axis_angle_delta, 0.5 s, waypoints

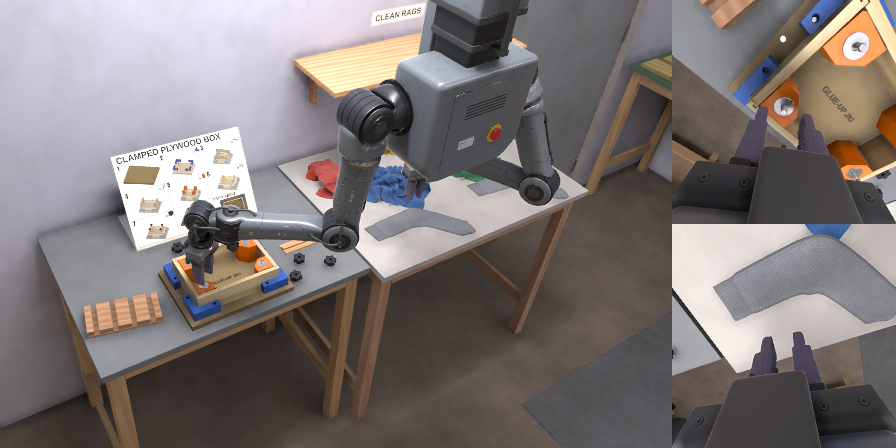R 231 -180 167, 0 0 -100, -23 -97 0, 22. L 288 547 127, 0 0 -100, 54 -84 0, 38. Base. Camera -902 1095 1420, 59 -50 -64, -59 -80 8

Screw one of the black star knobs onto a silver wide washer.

right position: 0.0 0.0 0.0
left position: 0.0 0.0 2.1; rotation: 0.00 0.01 -1.00 34.2
base: 0.0 0.0 0.0
